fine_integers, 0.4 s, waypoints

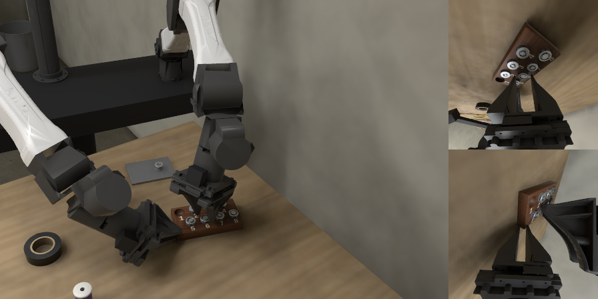R 563 94 822, 35 74 -57, 11 57 81, 13. L 557 163 837, 19 -31 -93, 86 50 1, 30. Camera 1079 -138 1444, -68 42 -60, 47 88 8
56332,9425,82223,3758,25430,12893,1252,55732,16275,83723,13984,24285,-2551,2981

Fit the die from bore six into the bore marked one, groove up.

56317,9403,82233,3768,25439,12877,1234,55776,16266,83356,13999,24264,-2552,2976
